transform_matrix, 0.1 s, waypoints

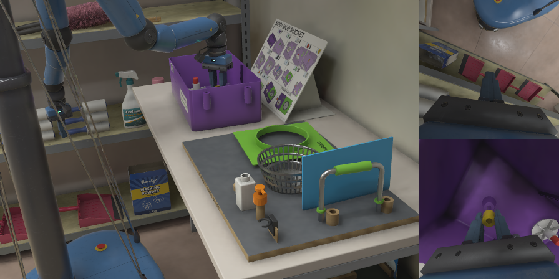R 546 -60 906, 0 0 -100, -50 86 0, 27. L 72 431 671, 0 0 -100, -100 -3 0, 0. Base. Camera -234 -1513 1487, 41 81 -43, 88 -47 -6
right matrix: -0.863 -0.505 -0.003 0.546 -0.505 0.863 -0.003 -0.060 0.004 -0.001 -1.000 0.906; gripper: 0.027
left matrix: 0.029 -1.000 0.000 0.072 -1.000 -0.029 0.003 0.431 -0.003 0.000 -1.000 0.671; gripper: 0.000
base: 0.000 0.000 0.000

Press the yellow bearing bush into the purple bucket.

right matrix: -0.863 -0.505 -0.004 0.545 -0.505 0.863 -0.003 -0.060 0.005 -0.001 -1.000 0.880; gripper: 0.000
left matrix: 0.029 -1.000 -0.005 0.072 -1.000 -0.029 -0.001 0.431 0.001 0.005 -1.000 0.670
